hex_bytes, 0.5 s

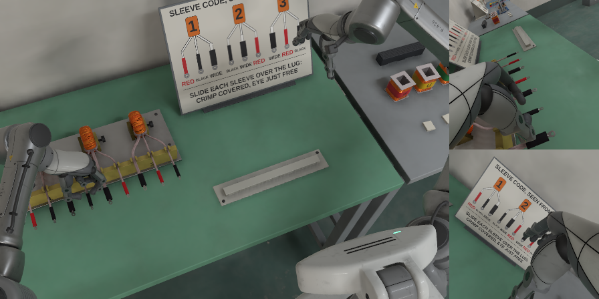R 262 905 823, 0 100 0, -49 0 87, 104, tips 9 -10 133, 25 112 135, 7 113 135, -11 113 131. L -265 1131 561, 11 97 -23, -90 0 -43, 9, tips 17 -33 122, 18 -68 124, 7 -48 77, -11 -43 71. Base. Camera 1211, 5 85 53, 100 -6 0

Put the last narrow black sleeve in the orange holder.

8027FB7FD800800800000800800800800800800800800800800800800B21A7C55E7F880B7FBBAF7F68728007F978680180380D81E800800800800800800
